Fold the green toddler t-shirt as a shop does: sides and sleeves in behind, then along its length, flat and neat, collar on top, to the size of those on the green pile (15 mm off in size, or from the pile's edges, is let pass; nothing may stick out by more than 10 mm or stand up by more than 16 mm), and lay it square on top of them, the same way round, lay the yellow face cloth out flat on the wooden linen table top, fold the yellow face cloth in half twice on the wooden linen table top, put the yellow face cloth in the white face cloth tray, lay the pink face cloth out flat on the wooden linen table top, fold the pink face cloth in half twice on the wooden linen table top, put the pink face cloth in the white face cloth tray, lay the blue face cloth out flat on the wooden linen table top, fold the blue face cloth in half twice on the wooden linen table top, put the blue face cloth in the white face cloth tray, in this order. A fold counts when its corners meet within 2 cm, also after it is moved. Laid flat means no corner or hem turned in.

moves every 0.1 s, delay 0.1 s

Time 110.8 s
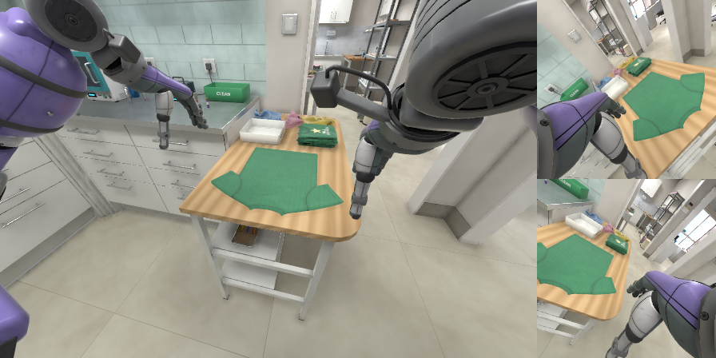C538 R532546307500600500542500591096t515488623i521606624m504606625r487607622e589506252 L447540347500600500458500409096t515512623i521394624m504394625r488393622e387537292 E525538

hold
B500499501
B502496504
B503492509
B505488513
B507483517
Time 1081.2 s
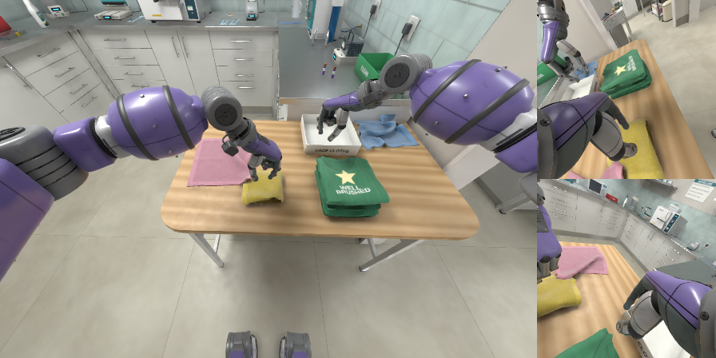C551 R538583361488599492443500582012t515528624i515565625m506544574r490540566e595542282 L490596330489599491406487469016t515475624i515431625m506457574r490460566e410545293 E500552

L474501488501492487500
L473503489502492488500
L473502490502491487500
L474502489502491487500
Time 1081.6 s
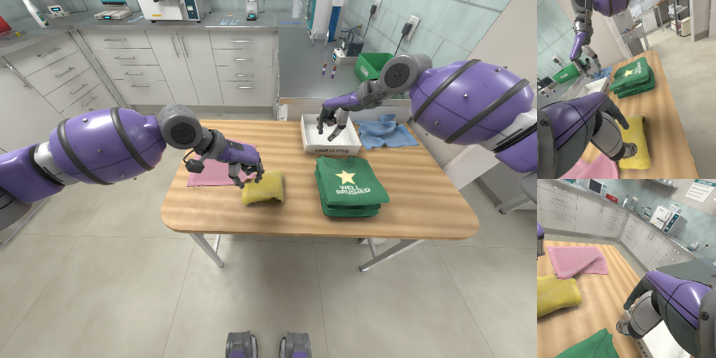C551 R538583361488599492443500582012t515528624i515565625m506544574r490540566e595542282 L480596325508599493409504458016t515475624i515431625m506457574r490460566e394548280 E500552

L473502489502491488500
L473503489502492488500
L474503489502492488500
L484502493501495492500
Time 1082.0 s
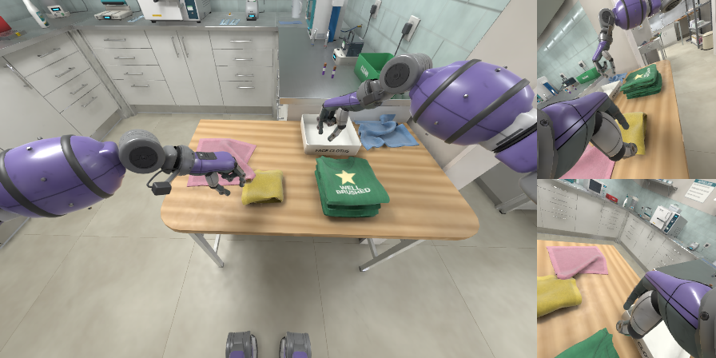C551 R538583361488599492443500582012t515528624i515565625m506544574r490540566e595542282 L470597321526597498417521448016t515475624i515431625m506457574r490460566e381549265 E500552

hold
hold
hold
hold
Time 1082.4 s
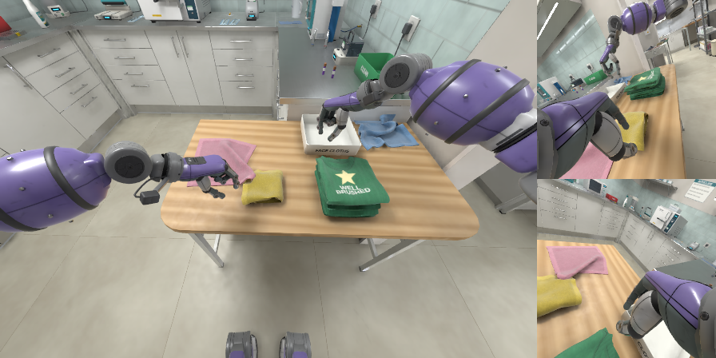C551 R538583361489599492443500582012t515528624i515565625m506544574r490540566e595542282 L467597320530595500420526445016t515475624i515431625m506457574r490460566e378548259 E500552

hold
hold
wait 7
L498503503502498498500
L496505506504497495500
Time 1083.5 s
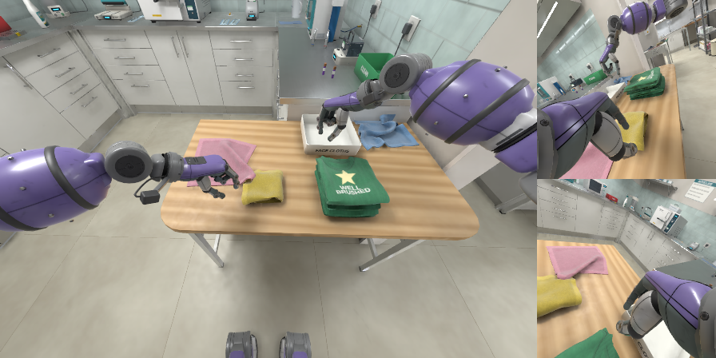C551 R538583361489599492443500582012t515528624i515565625m506544574r490540566e595542282 L467597320531595500420526445016t515475624i515431625m506457574r490460566e378548259 E500552

L494507508507496493500
L493508510508495492500
L492510511509495491500
L492511512509495490500
